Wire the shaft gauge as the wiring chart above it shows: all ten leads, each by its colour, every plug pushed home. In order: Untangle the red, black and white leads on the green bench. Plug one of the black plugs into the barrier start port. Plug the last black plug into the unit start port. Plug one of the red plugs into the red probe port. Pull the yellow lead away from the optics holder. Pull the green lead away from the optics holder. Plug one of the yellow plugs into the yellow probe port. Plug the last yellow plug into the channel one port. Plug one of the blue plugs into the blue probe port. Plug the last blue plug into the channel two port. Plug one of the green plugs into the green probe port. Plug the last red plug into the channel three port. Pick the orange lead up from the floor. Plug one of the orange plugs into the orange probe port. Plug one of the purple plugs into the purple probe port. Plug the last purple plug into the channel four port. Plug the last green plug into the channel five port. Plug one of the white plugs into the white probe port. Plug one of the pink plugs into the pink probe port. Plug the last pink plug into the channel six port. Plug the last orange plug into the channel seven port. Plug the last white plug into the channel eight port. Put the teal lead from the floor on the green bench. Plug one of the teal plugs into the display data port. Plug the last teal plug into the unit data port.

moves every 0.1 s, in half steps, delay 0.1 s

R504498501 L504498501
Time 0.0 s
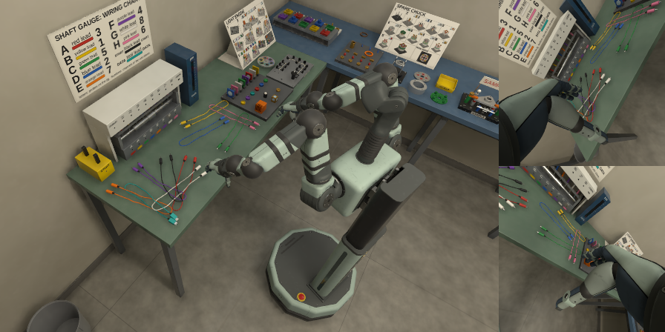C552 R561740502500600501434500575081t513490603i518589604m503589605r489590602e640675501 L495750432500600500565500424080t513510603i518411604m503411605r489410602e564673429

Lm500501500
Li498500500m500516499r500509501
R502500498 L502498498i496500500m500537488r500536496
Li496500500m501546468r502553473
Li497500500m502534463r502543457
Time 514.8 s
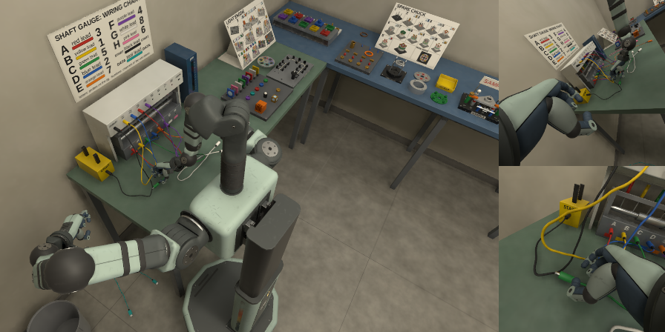C552 R425803462464583457422500563014t514521591i514558591m505537562r492533556e473698471 L393750374520591537516534407013t514479590i514442591m506463562r492466555e428668309

hold
hold
hold
hold
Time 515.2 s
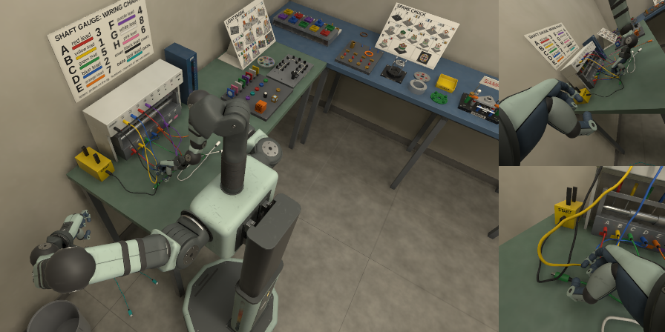C552 R427802463461580454424500565014t514521591i514558591m505537562r492533556e475698473 L393750374520591537515534407013t514479590i514442591m506463562r492466555e428669309

hold
R511504504505492497500
R521512508512486492500
R521518508514482489500
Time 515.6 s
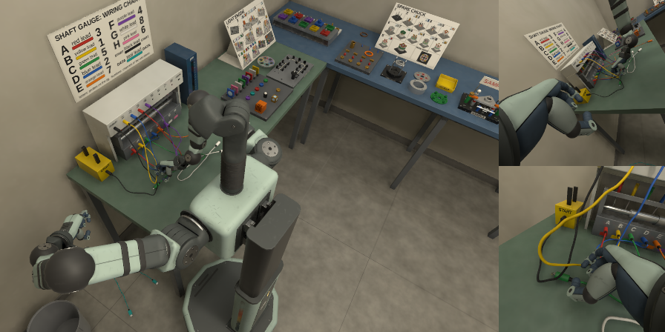C552 R427802463463581455423500564014t514521591i514558591m505537562r492533556e475698473 L393750374520591537516534407013t514479590i514442591m506463562r492466555e428668309

R515520505514482489500
R499520496509488494500
R487518485
R478510479
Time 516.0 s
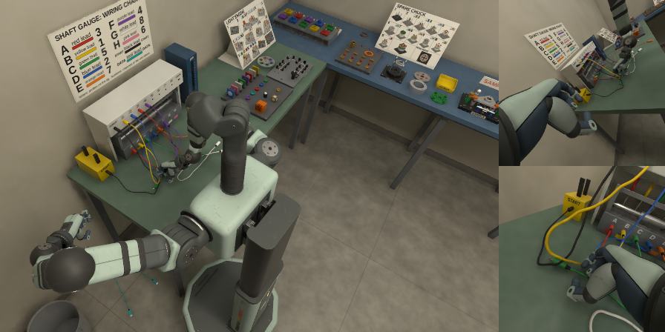C552 R429807464473587459416500554014t514521591i514558591m505537562r492533556e472700470 L393750374520591537515534407013t514479590i514442591m506463562r492466555e428669309

R476504475
R478500475
R482500478
R488506487
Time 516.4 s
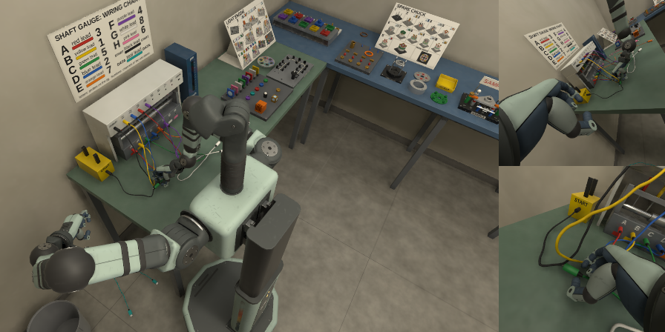C552 R424808459473587459416500554014t514521591i514558591m505537562r492533556e470701467 L393750374520591537516534407013t514479590i514442591m506463562r492466555e428668309

R497512495
R502514500
R504510501i500499500
R504506501
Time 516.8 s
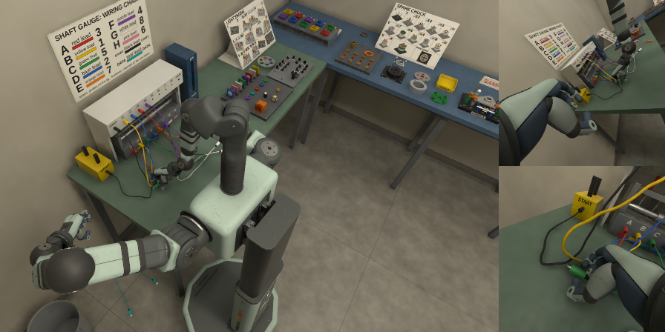C552 R423810457473587459416500555014t514521591i514558591m505537562r492533556e469702466 L393750374520591537516534407013t514479590i514442591m506463562r492466555e428668309

hold
hold
hold
R506500501t500502500i500498500
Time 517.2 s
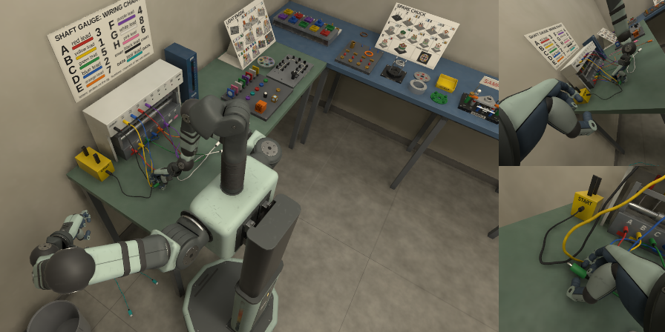C552 R423811458473587459416499555013t514521590i514558591m505537562r492533556e469703467 L393750374520591537515534407013t514479590i514442591m506463562r492466555e428668309

R507496503t500505500i500495500
hold
Ri500495500
Ri500495500
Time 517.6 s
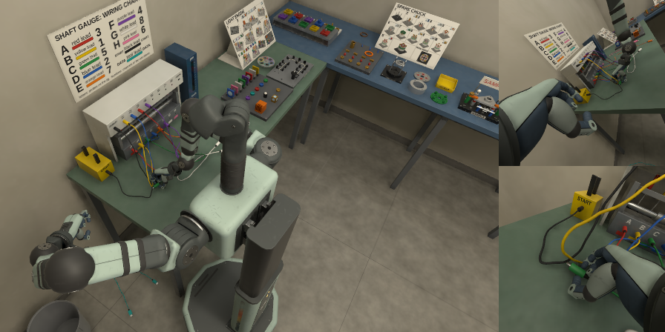C552 R424810458473587459416500555007t514525590i515553592m505537562r492533556e470703467 L393750374520591537516534407013t514479590i514442591m506463562r492466555e428668309

Rt500501500i501495500
Rt500502500i501495500
R504496501t500498500i500499500
R511490506t501503498i501495497m500500499r500500499
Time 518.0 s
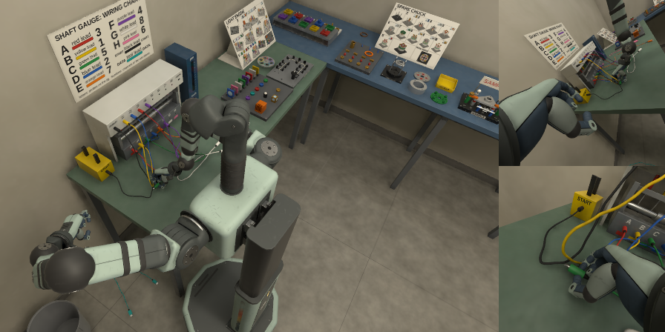C552 R424810458473587459416500555004t514526591i515550592m505537562r492533556e470702467 L393750374520591537515534407013t514479590i514442591m506463562r492466555e428668309

R520482510t501508496i501491495m500500497r500500497
R530480514t501511495i502490494
R536482513500500500500m500500497r500500497e507484505
R541486510t501510496i502491495m500500497r500500498
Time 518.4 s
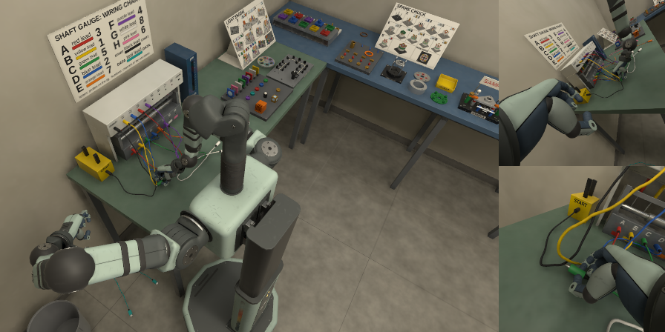C552 R429807461473587459416500555003t514527590i516548591m506537559r492533553e471699469 L393750374520591537515534407013t514479590i514442591m506463562r492466555e428668309

R542486506r500500498
R542486506m500500497r500500498
R542488506i501490495r500500498
R538490503
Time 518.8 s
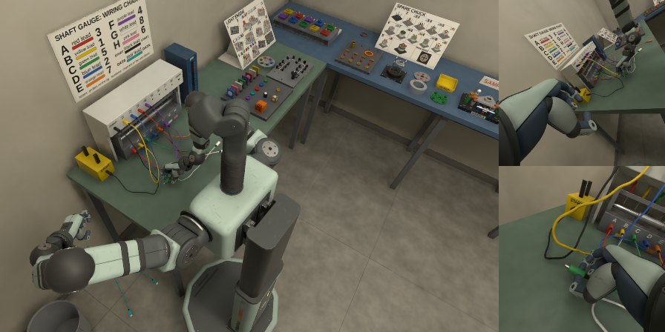C552 R436804462473587459416500555002t514527590i517548591m506537556r492534550e473697470 L393750374520591537516534407013t514479590i514442591m506463562r492466555e428668309

R532492504m500500498r500501498
R518494501
hold
Rt502510495m500501499r500501499
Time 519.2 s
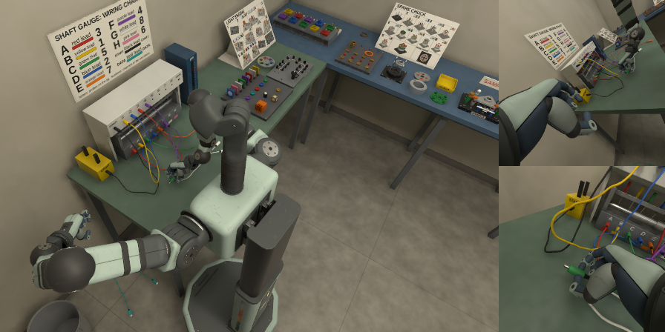C552 R441803462473587459416500555002t514527590i517548591m506537554r492534548e475697473 L393750374520591537515534407013t514479590i514442591m506463562r492466555e428668309

hold
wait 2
R504500501r500501499
R504500503
R504500503
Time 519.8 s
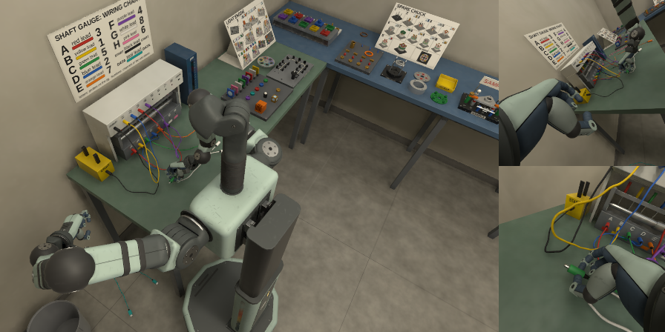C552 R441803462474587459416500554003t514527590i517548591m506538553r492536547e475697473 L393750374520591537516534407013t514479590i514442591m506463562r492466555e428668309

hold
hold
R515484509495506503500t502514493i501487492
R529466520490512508500t502515492
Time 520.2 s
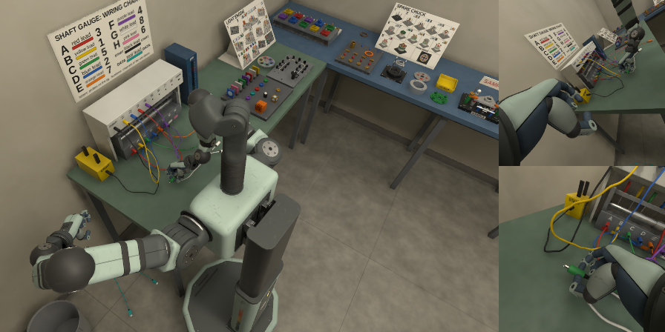C552 R441803462473587459416500555003t514527590i517548591m506538553r492536547e475697474 L393750374520591537516534407013t514479590i514442591m506463562r492466555e428668309

R544446533483520513500t502516492i501486491
R553434543481526515500i502486491
R553432551481530513500
R548434556482532509500
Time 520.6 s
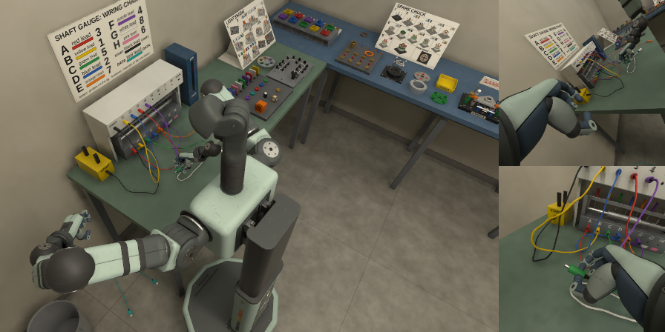C552 R450790471458578455428501569002t514528590i517548591m506538553r492536547e489691486 L393750374520591537515534407013t514479590i514442591m506463562r492466555e428668309

R541440561481534504500
R536442566484536501500
R536444568484536499500
R536444568484538499500e526438470
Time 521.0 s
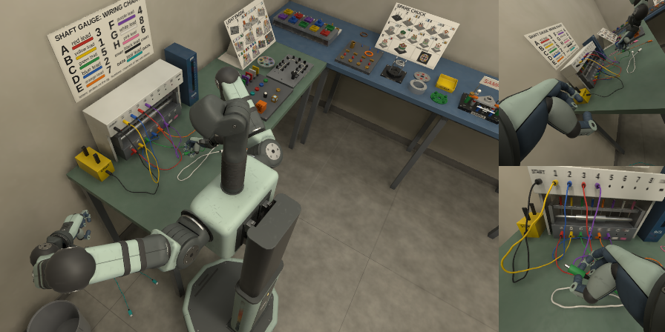C552 R456779483447573457444508583002t514528590i516548591m506538553r492536547e498682487 L393750374520591537515534407013t514479590i514442591m506463562r492466555e428669309

R528448565484538501500e512444462
R517452558484536499500e497448453
R502460553483536495500
R489466547483536493500
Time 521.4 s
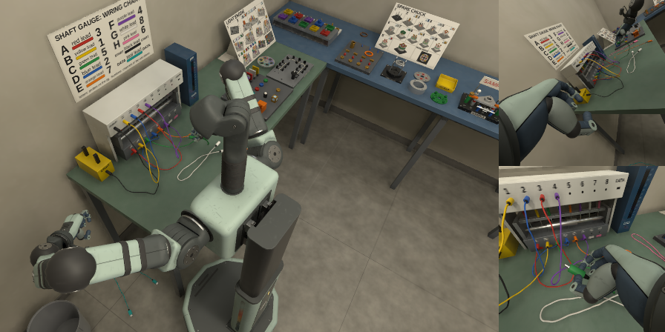C552 R460768498436568464471522593002t514528590i516548591m506538553r492536547e501667477 L393750374520591537515534407013t514479590i514442591m506463562r492466555e428669309

R481470543483536495500
R478470540481536494500
R478470540481536494500
R478470540480536496500
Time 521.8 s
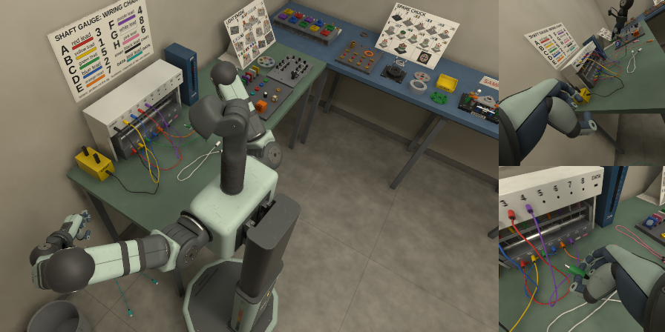C552 R456762506432567471493533594002t514528590i516548591m506538553r492536547e496663467 L393750374520591537516534407013t514479590i514442591m506463562r492466555e428669309

R478470540480536498500
R478474540480536498500
R470478539478534496500
R462484537475530493500
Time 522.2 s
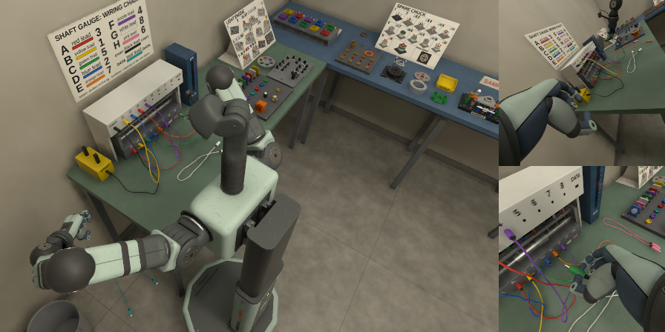C552 R449756515427566480520548585002t514528590i516548591m506538553r492536547e492661459 L393750374520591537515534407013t514479590i514442591m506463562r492466555e428669309

R452492536471524490500
R444498534470520488500
R440502535470516488500
R441504533473514491500
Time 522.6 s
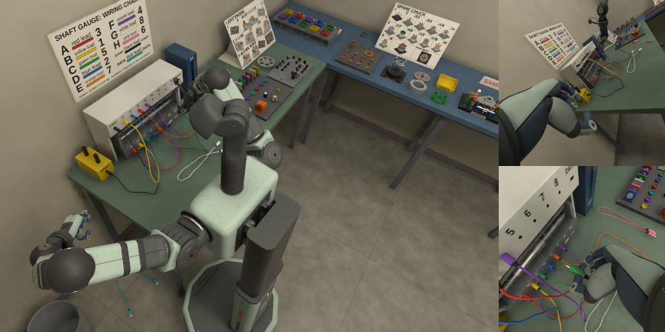C552 R438755522430567477537562569002t514528590i516548591m506538553r492536547e490666465 L393750374520591537516534407013t514479590i514442591m506463562r492466555e428669309

R444502534481510494500
R449500533489504496500
R458500526496502499500
R469500521
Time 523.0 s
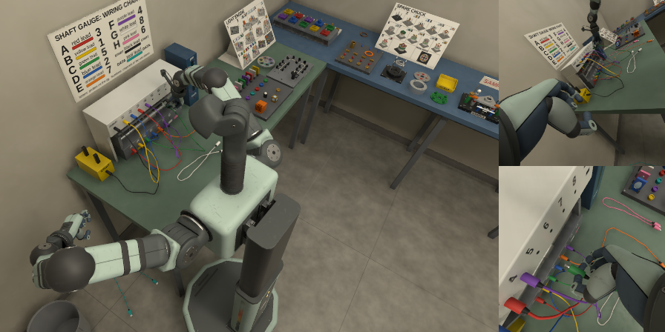C552 R427755528431568474542567561002t514528590i516548591m506538553r492536547e489673472 L393750374520591537516534407013t514479590i514442591m506463562r492466555e428668309

R486498511
hold
hold
hold
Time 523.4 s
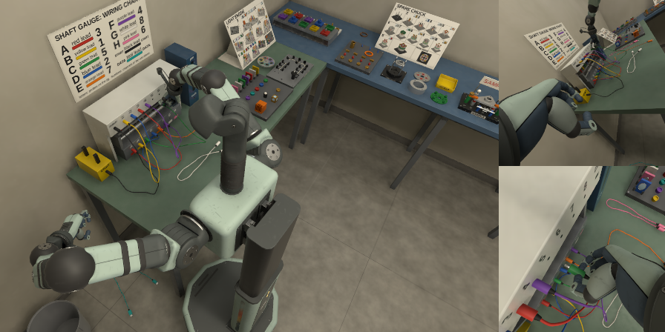C552 R424755530431567474542567561002t514528590i516548591m506538553r492536547e487677474 L393750374520591537515534407013t514479590i514442591m506463562r492466555e428668309

hold
hold
R500500498
hold
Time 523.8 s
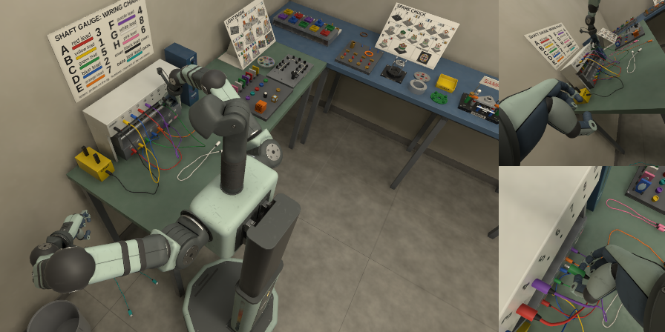C552 R424755530431567474542567561002t514528590i516548591m506538553r492536547e487676474 L393750374520591537515534407013t514479590i514442591m506463562r492466555e428668309

R502498498
hold
hold
hold
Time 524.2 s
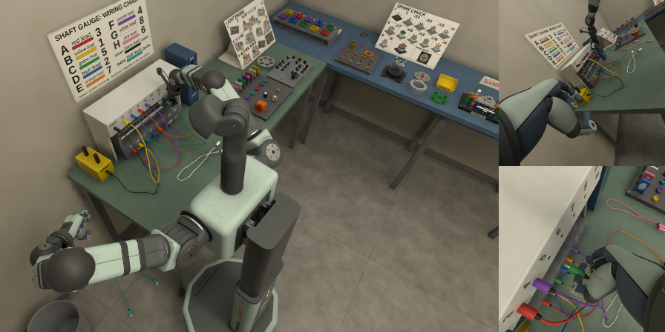C552 R424755530431567474542567561002t514528590i516548591m506538553r492536547e487676474 L393750374520591537516534407013t514479590i514442591m506463562r492466555e428668309

hold
hold
hold
R482498511493494493500
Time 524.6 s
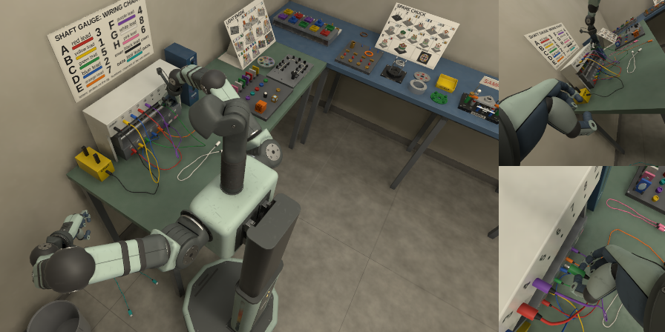C552 R424755530431567474542567561002t514528590i516548591m506538553r492536547e487676474 L393750374520591537516534407013t514479590i514442591m506463562r492466555e428668309

R465498522491492486500
R471500523492494488500
R485500513
R493496505
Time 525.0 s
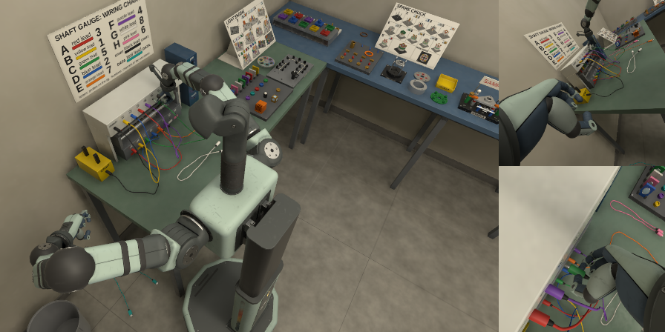C552 R418756533437571468545567560002t514528590i516548591m506538553r492536547e486687480 L393750374520591537516534407013t514479590i514442591m506463562r492466555e428669309

R496494499
hold
R500498500
hold
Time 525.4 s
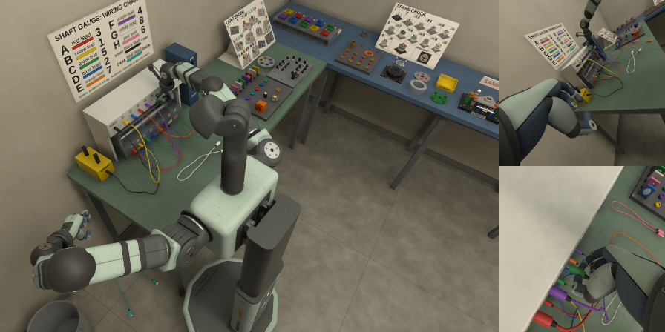C552 R417755533437571468545567560002t514528590i516548592m506538553r492536547e486688481 L393750374520591537515534407013t514479590i514442591m506463562r492466555e428668309

hold
hold
hold
R496496501t504516491i503484489
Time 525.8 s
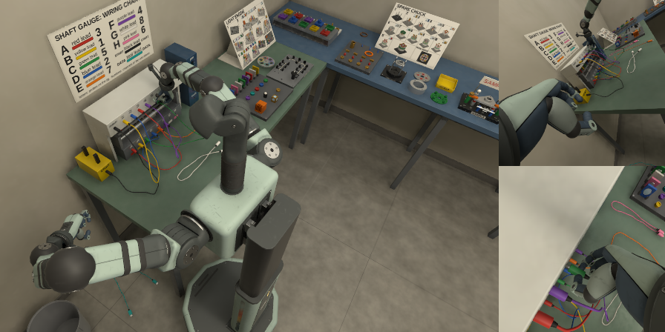C552 R417755533437571468545567560002t514528590i516548592m506538553r492536547e485688481 L393750374520591537515534407013t514479590i514442591m506463562r492466555e428668309

R491496504t504517491i503483488
R489494506
R487496506t503517491
R485496505
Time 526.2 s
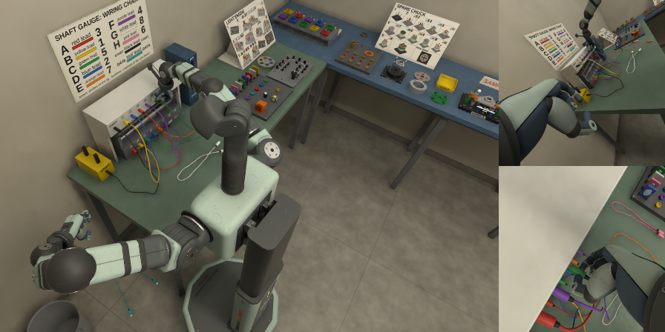C552 R416755534437571468545567559002t513528590i515548592m506538553r492536547e485691482 L393750374520591537515534407013t514479590i514442591m506463562r492466555e428669309

R485496505
R487496504
hold
hold
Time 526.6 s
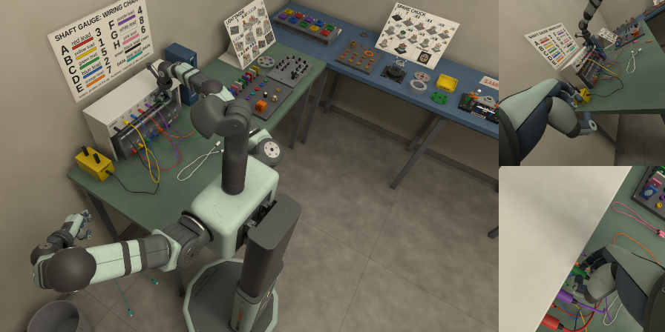C552 R415755535437571468545567559002t512528590i515548592m506538553r492536547e485693482 L393750374520591537515534407013t514479590i514442591m506463562r492466555e428669309

hold
R494496501
R498496500
R500498500
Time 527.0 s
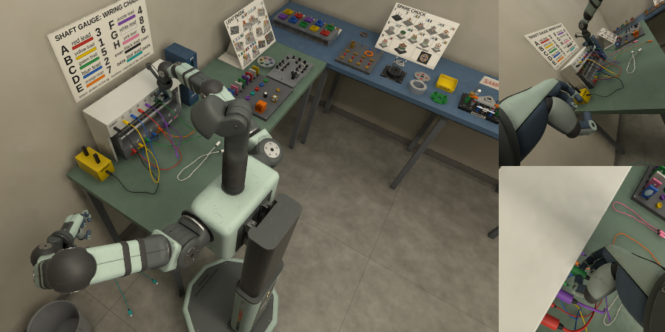C552 R415755535437571468545567559002t512528590i515548592m506538553r492536547e485692482 L393750374520591537515534407013t514479590i514442591m506463562r492466555e428669309

R500498500
hold
hold
R500498500t502509497i502490495
Rt499500500i500499500
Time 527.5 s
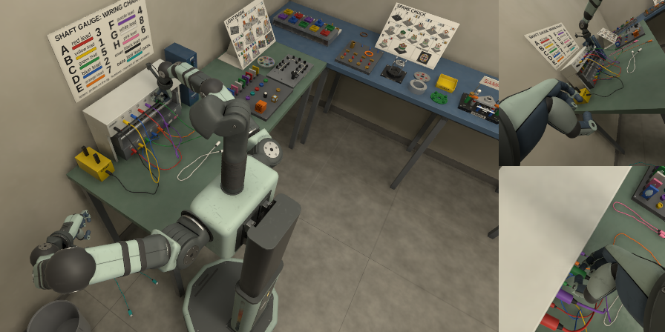C552 R415755535437570468544567560002t513528590i515548592m506538553r492536547e485692482 L393750374520591537516534407013t514479590i514442591m506463562r492466555e428669309

Rt500499500i500501500
hold
Rt501499499i500500499
Ri500500499
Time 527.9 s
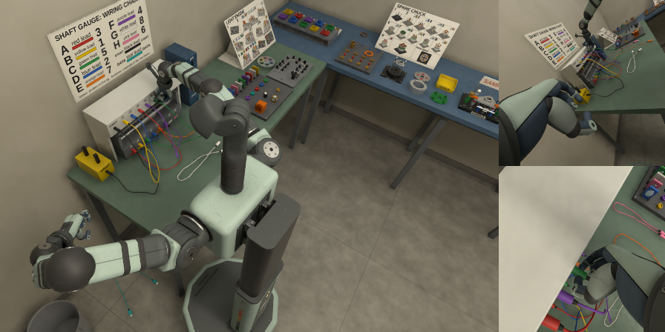C552 R415755535437570468544567560005t512526590i515550592m506538553r492536547e485692482 L393750374520591537516534407013t514479590i514442591m506463562r492466555e428669309

Rt500495500i499505500
Rt501492501i499509500m500499504r500499504
Rt501495501i499509500m500500505r500497505
Rt501499500i499504499m500500505r500498506
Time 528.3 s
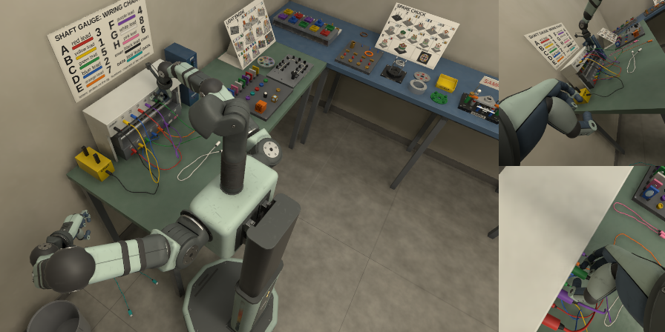C552 R415755535437570468544567560014t513520590i514557592m506537555r492535549e485691482 L393750374520591537516534407013t514479590i514442591m506463562r492466555e428668309

Rt501501500i500500499m500500505r500499505
Rt501501500i500499500m500499504
Rm500500503r500500502
hold
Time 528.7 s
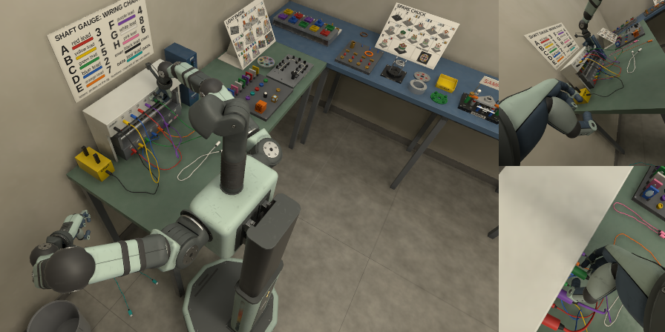C552 R415755535437571468544567560014t514521590i514558591m506537562r492534555e485691482 L393750374520591537515534407013t514479590i514442591m506463562r492466555e428668309

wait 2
R510492500
R516486503
R529478499
R542476492
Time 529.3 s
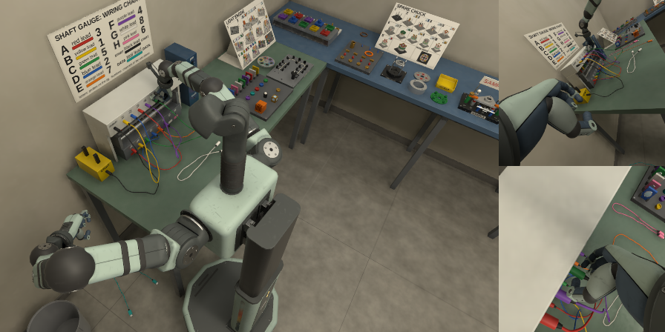C552 R416753535437571468544567560014t514521590i514558592m506537562r492534555e486688482 L393750374520591537516534407013t514479590i514442591m506463562r492466555e428668309

R555478480502502500500
R565486470504506499500e506436456
R572500465507516497500
R574516466509526496500
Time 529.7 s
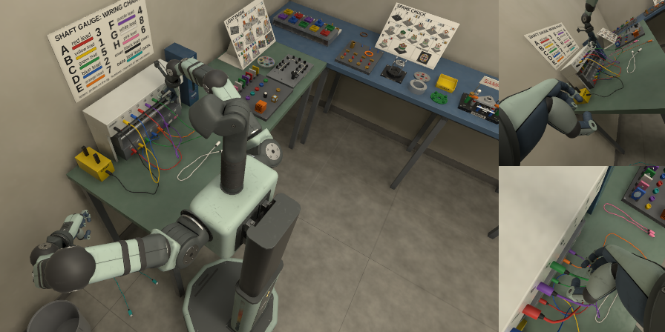C552 R426750532436571471545566560014t514521590i514558592m506537562r492534555e489677476 L393750374520591537515534407013t514479590i514442591m506463562r492466555e428669309

R573526469512532492500
R574534474514534491500
R574536474514536491500
R574536474514538491500
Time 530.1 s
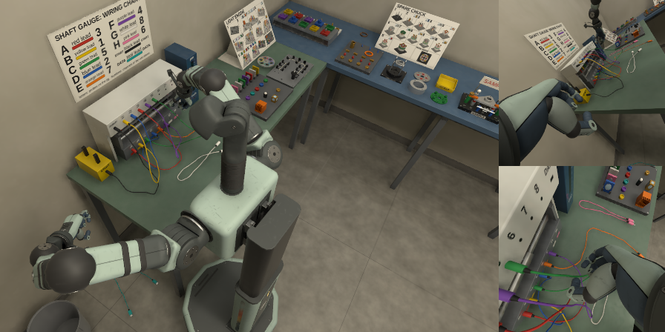C552 R440755527435575490560559554014t514521590i514558592m506537562r492534555e487668463 L393750374520591537515534407013t514479590i514442591m506463562r492466555e428669309

R572534473513538488500
R572534473513536486500
R572534475511536486500e488502479
R572536475511538486500e498500498
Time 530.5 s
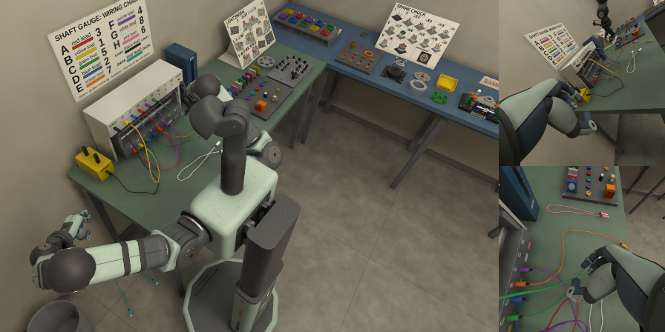C552 R456763522441580515577549541014t514521590i514558592m506537562r492534555e483666453 L393750374520591537515534407013t514479590i514442591m506463562r492466555e428669309

R572536475509538485500e502502511
R570538475509536485500e494510511
R568536475507536485500e493514517
R566534476507536485500e490520518
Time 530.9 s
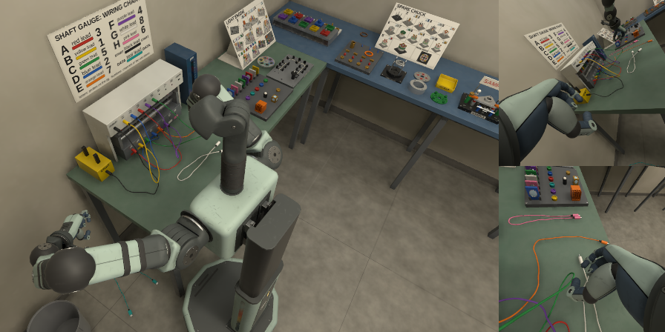C552 R472771517458583536591537519014t514521590i514558592m506537562r492534555e483667455 L393750374520591537515534407013t514479590i514442591m506463562r492466555e428669309

R555528480505530487500
R542522486504522491500
R524510492501512494500
hold
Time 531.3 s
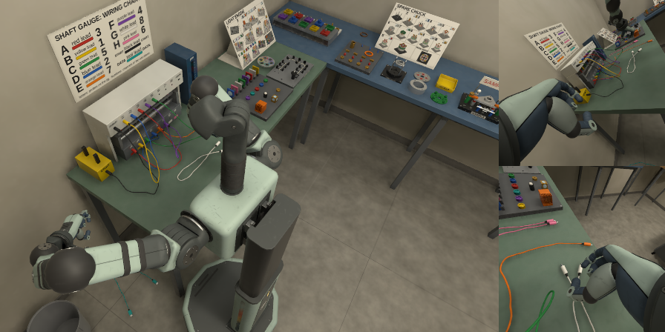C552 R482777514473585546596530502014t514521590i514558592m506537562r492534555e481670456 L393750374520591537516534407013t514479590i514442591m506463562r492466555e428669309

R504500501500500500500
hold
hold
B500500501
B500498511
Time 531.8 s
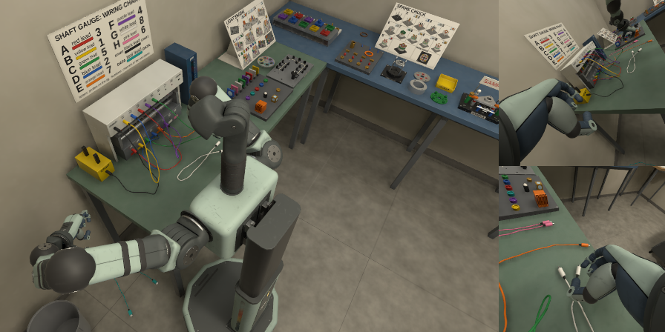C552 R483777514474585546596529501014t514521590i514558592m506537562r492534555e481671456 L393750374520591537516534407013t514479590i514442591m506463562r492466555e428669309

B501495528
B501493541
B501493541
B501495528
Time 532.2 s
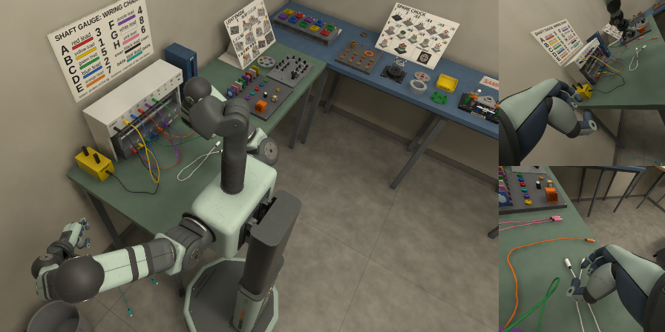C552 R473777513470585544595529509014t514521590i514558592m506537562r492534555e476671455 L395750366517591538523534409013t514479590i514442591m506463562r492466555e434669305

hold
hold
hold
hold
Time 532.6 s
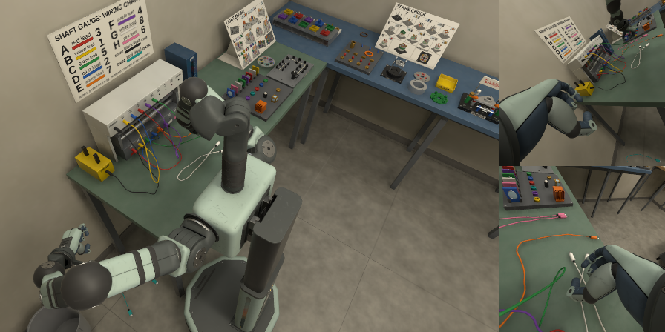C552 R468777512469585543595529512014t514521590i514558592m506537562r492534555e473671454 L395750362516591539526534410013t514479590i514442591m506463562r492466555e438669302

hold
hold
hold
hold
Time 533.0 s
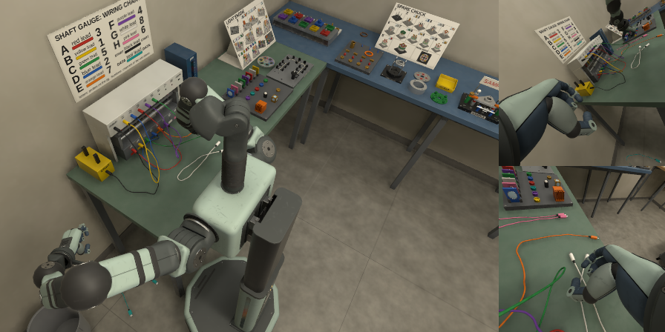C552 R469777512468585543595529512014t514521590i514558592m506537562r492534555e473671454 L395750362516591539526534410013t514479590i514442591m506463562r492466555e438669302

R506506501501508496500
R509512504503516494500
R513518505504524491500e484528517
R517522507503530486500e486534530
